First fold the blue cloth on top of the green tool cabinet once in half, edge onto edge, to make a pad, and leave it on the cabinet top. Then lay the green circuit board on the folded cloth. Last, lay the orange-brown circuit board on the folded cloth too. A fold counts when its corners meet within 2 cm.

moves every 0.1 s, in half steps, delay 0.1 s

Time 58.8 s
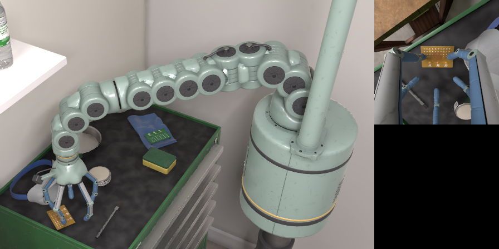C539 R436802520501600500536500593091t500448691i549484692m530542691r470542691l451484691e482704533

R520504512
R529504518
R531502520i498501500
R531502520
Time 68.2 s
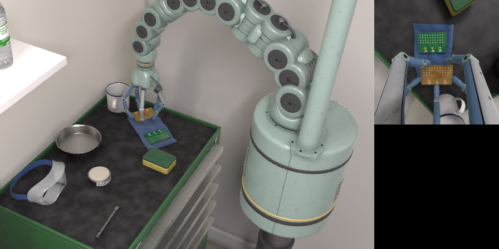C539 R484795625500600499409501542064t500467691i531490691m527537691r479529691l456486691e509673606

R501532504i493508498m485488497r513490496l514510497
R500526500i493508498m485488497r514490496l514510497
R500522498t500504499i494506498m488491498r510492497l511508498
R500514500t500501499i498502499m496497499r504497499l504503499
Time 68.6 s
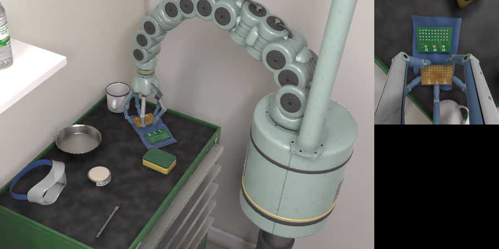C539 R484802626500600500408500540065t500467691i532490691m527537691r479529691l456486691e508680608

Rt500499500i501500500m500501500r500501500l499500500
Rt500499500i501500500m501501500r499501500l499500500
Rt500498500i502499500m501501500r499501500l498500500
Rt500497500i502499500m501502500r499501500l498499500
Rt500493500i507498500m503504500r497505500l495498500
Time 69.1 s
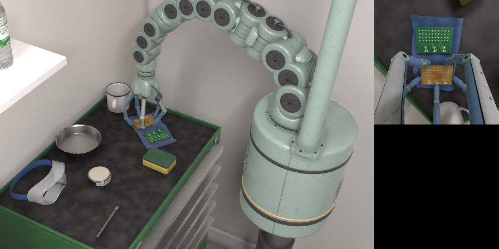C539 R484803626500600500408500540068t500465691i533489691m528539691r477531691l454485691e508681608

Rt500486500i514496500m506509500r493509500l490497500
Rt500487500i513496500m505507500r493509500
Rm502503500l496499500
Rt500497500m499499500l501500500
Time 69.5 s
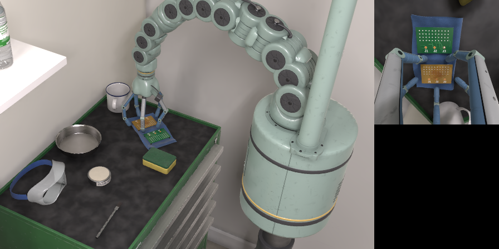C539 R484803626500600500408500540091t500451691i546485691m534546691r471539691l445482691e508681608

Rt500499501i502499501m498497501r499501501l503501501
Rm498497500l504501500
Rm498497500l504501500
Rl503501500
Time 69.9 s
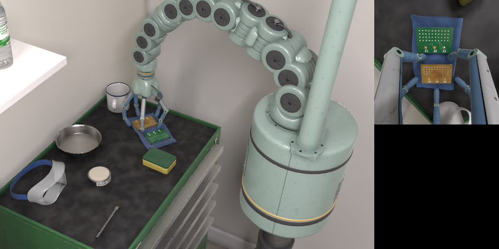C539 R484803626500600500408500540094t500448691i550484692m532544692r469542692l447483692e508681608

hold
hold
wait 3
R500486500
R500468498t500497500i502499500m501502500r498502500l498499500
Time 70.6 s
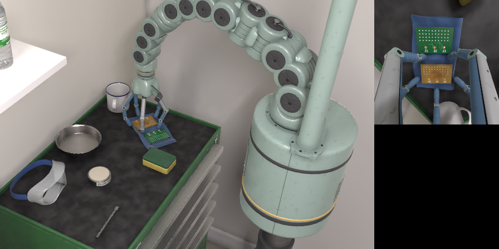C539 R484803626500600500408500540092t500448692i550484692m531543692r469542692l450484692e508681608

R503452496t500491500i507498500m505506500r495507500l492497500
R504440493t500487500i512496500m508511500r492511500l487496500
R504428489t500490500
R503418486
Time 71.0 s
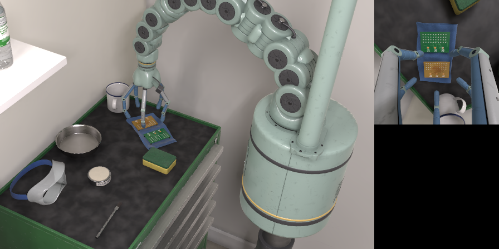C539 R485792625500600500408500540114t500437692i559481692m537551692r463551692l440480692e510673607

R505418485m501501500
R505422487
R504438489i501500500
R502458492
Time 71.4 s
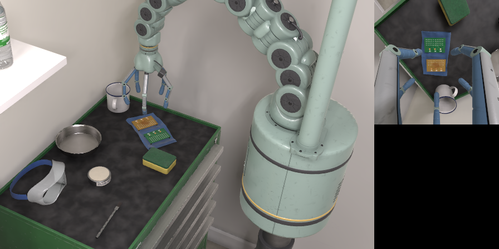C539 R486775622500600501408500540120t500434692i562480692m539554692r461553692l437480692e514658602

R498480498
R500494500
R500500500
hold
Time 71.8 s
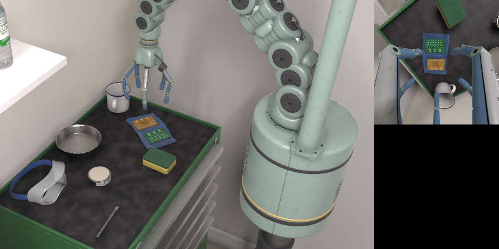C539 R486770621500600500408500540120t500434692i563480692m539554692r461553692l437480692e516654601

hold
hold
hold
hold
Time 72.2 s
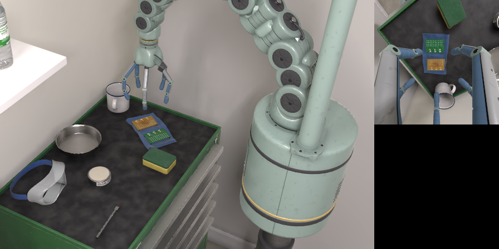C539 R486770621500600500408500540120t500434692i563480692m539554692r461553692l437480692e516654601

hold
hold
hold
hold
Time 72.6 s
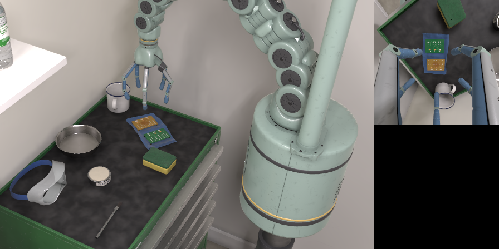C539 R486770621500600500408500540120t500434692i563480692m539554692r461553692l437480692e516654601

done
